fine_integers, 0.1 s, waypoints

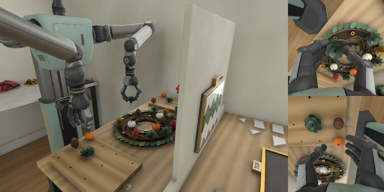R 379 -185 104, 1 1 -100, -100 3 -1, 51, tips 0 -34 145, 23 34 147, 0 34 147, -23 33 147. L 385 175 114, 0 0 -100, 81 58 0, 48, tips 0 30 144, 23 -27 146, 0 -35 147, -23 -27 146. Base. Camera 946 -581 470, -49 80 -34, 85 52 0
37936,-18549,10422,-21752,22507,-2,5077,0,-3443,14470,2303,3364,14663,0,3404,14663,-2303,3326,14667,38454,17548,11430,14343,27915,15,4790,0,3038,14412,2303,-2721,14598,0,-3522,14716,-2303,-2667,14617,0,0,0

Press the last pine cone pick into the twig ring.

37212,-22376,9422,-22589,21796,33,5052,0,-3500,14459,2303,3345,14655,0,3341,14670,-2303,3399,14668,38460,17241,11060,14339,27872,-17,3361,0,322,13500,2303,-1422,14289,0,-1127,14118,-2303,-1467,14317,13,30,1
